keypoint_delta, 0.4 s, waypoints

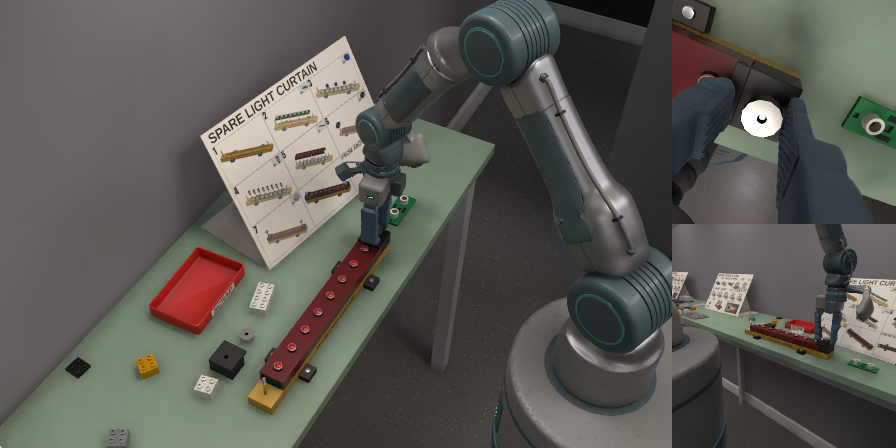R 81 1209 1191, 0 100 0, 38 0 92, 36. Base. Camera 1276, 0 71 70, 100 0 0

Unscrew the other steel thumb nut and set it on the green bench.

R498500497515501534490501467 B500500500
